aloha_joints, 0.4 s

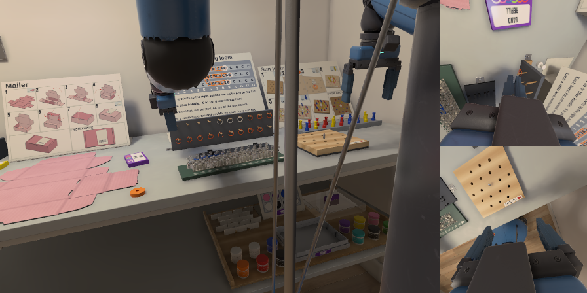R joints -5 -2 119 -1 -109 5, 434 -187 163, 14 0 -99, 0 -100 0, 94. L joints 19 4 97 6 -77 82, 534 354 104, 41 5 -91, 89 19 42, 5. Torso joints 755. Base. Camera -223 172 250, 96 4 -28, 2 -100 -8
[0.340, 0.078, 1.692, 0.097, -1.350, 1.431, 0.05, -0.091, -0.036, 2.072, -0.016, -1.895, 0.081, 1.00, 0.755, 0.000, 0.000, 0.000]

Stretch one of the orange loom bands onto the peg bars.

[0.329, 0.113, 1.551, 0.071, -1.227, 1.538, 0.13, -0.090, -0.037, 2.072, -0.015, -1.895, 0.081, 1.00, 0.755, 0.000, 0.000, 0.000]
